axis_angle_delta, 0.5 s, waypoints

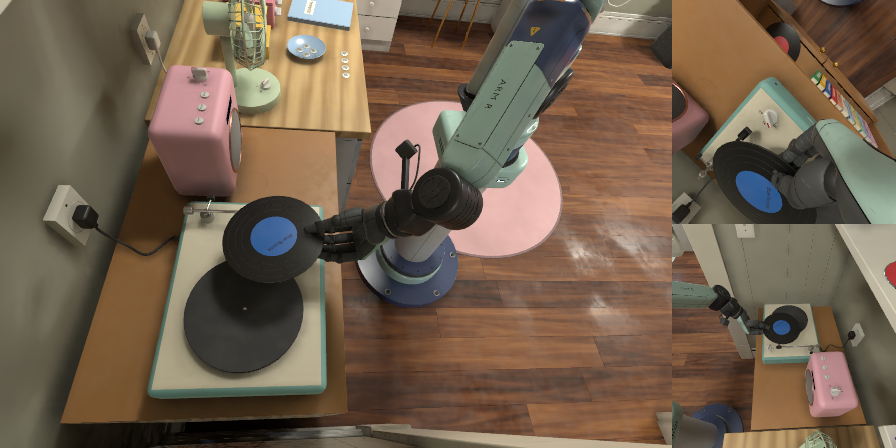R 363 -479 147, 3 -97 -23, -19 22 -96, 0, tips 16 43 123, 21 54 125, 5 51 124, -12 48 122, -27 50 109. Camera 648 -505 671, -49 11 -86, 3 99 11

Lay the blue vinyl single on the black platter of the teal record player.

position: 9.8 -4.1 -1.9; rotation: 0.67 0.07 0.74 9.6; thumb: 0.3 3.6 -2.2; index: -0.2 -2.6 -1.4; middle: 0.0 -0.9 -0.6; ring: 0.1 -0.4 -0.2; little: 0.0 0.1 0.0
